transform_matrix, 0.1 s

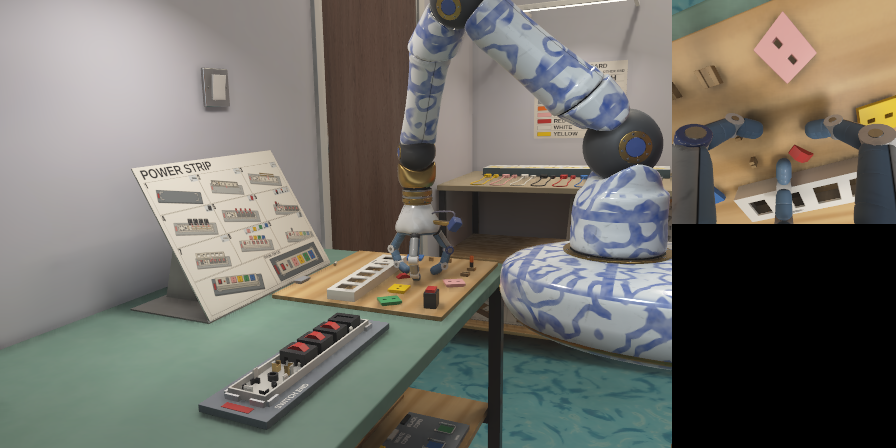R 426 -82 13, 0 0 -100, 74 67 0, 50, tips 0 -33 134, 29 17 134, -28 16 134. Base. Camera 10 1021 348, 47 -86 -19, -88 -47 -4
matrix: -0.673 0.739 -0.005 0.426 0.739 0.673 0.000 -0.082 0.004 -0.003 -1.000 0.013; gripper: 0.050; thumb: 0.000 -0.033 0.134; index: 0.029 0.017 0.134; middle: -0.028 0.016 0.134
base: 0.000 0.000 0.000

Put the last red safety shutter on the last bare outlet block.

matrix: -0.674 0.739 -0.004 0.436 0.739 0.674 0.001 -0.082 0.003 -0.002 -1.000 0.013; middle: -0.029 0.016 0.134
